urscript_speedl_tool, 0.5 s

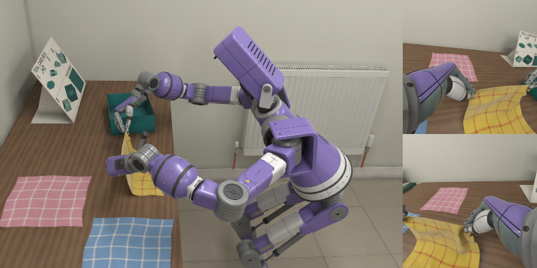R -250 913 1435, 12 78 -61, -99 12 -4, 0, tips 16 42 125, 23 50 126, 6 50 127, -12 47 122. L -228 912 1199, 2 71 71, 99 -11 9, 0, tips 13 -44 124, 22 -48 125, 4 -48 125, -13 -47 122. Base. Camera 1051, 3 54 84, 100 -6 0

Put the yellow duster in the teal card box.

speedl(in_tool([-0.027, 0.068, 0.039, 0.08, -0.01, -0.05]), a=5) # right
rq_move(255) # right
set_thumb([0.000, 0.000, 0.000]) # right
set_index([0.000, 0.000, 0.000]) # right
set_middle([0.000, 0.000, 0.000]) # right
set_ring([0.000, 0.000, 0.000]) # right
speedl(in_tool([-0.033, -0.066, 0.034, -0.03, 0.01, -0.04]), a=5) # left
rq_move(255) # left
set_thumb([0.000, 0.000, 0.000]) # left
set_index([0.000, 0.000, 0.000]) # left
set_middle([0.000, 0.000, 0.000]) # left
set_ring([0.000, 0.000, 0.000]) # left
set_base([0.000, 0.000, 0.000])
